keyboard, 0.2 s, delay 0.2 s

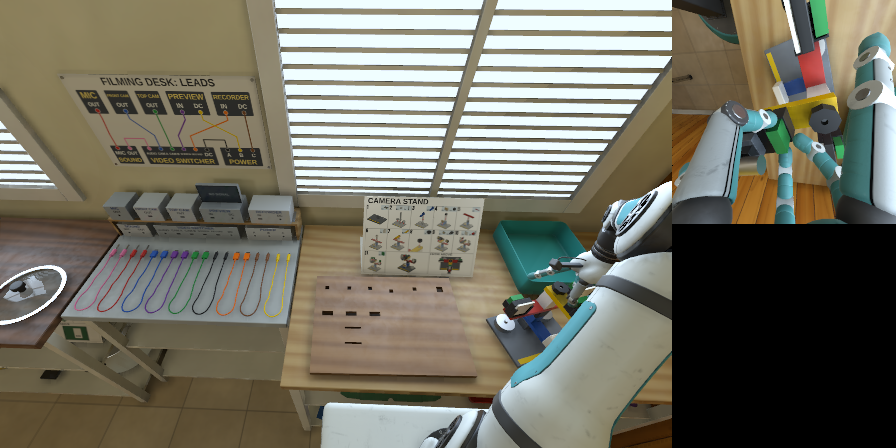R 631 682 401, 6 99 -16, 86 3 51, 33, tips 0 -27 144, 107 -35 135, 11 16 144, -14 23 146, -113 -36 129. Base. Camera 1720, 0 71 70, 100 0 0

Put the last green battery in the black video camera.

> z9 thumb 0 -1 1 index 1 0 -1 middle 1 2 1 ring -1 0 0
